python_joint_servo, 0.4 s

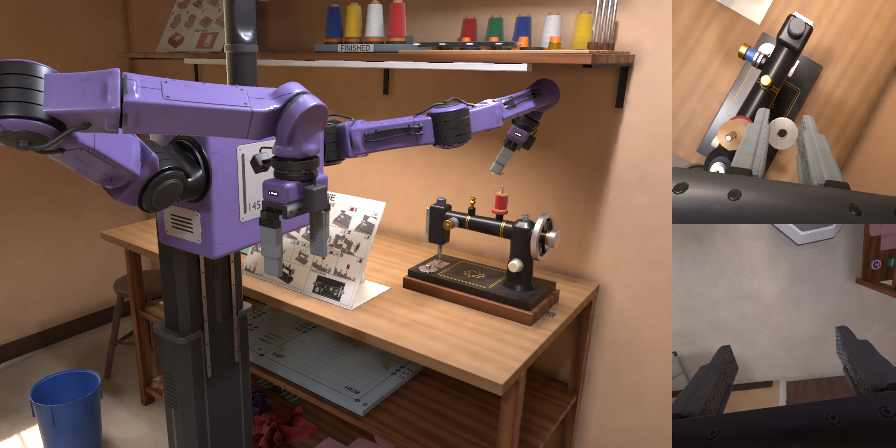R joints 151 58 49 130 -29 -101 89, 368 -211 1154, 0 0 -100, 0 100 0, 94. L joints 100 15 -97 63 113 -140 -14, 347 642 1157, -41 -12 -90, -28 96 0, 29. Torso joints 829. Base. Camera 887 -813 1445, -57 77 -29, 80 60 1
right.servo_j([2.633, 1.021, 0.849, 2.263, -0.498, -1.760, 1.561])
right.gripper.move(0.094)
left.servo_j([1.748, 0.257, -1.686, 1.096, 1.974, -2.439, -0.244])
left.gripper.move(0.029)
torso.move(0.829)
base.move(0.000, 0.000, 0.000)

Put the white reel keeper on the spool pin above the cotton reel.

left.servo_j([1.774, 0.281, -1.645, 0.990, 1.963, -2.448, -0.175])
left.gripper.move(0.000)
